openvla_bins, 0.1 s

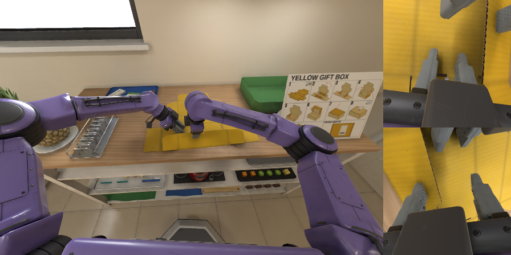R 13 6 597, -4 36 93, -11 -93 35, 68. L -49 11 641, 58 53 62, 2 75 -66, 28. Base. Head 2 48. Camera 502, 0 -67 -74

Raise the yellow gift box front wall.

128 128 128 128 128 128 179 128 128 128 128 128 128 81 128 128 128 128 128
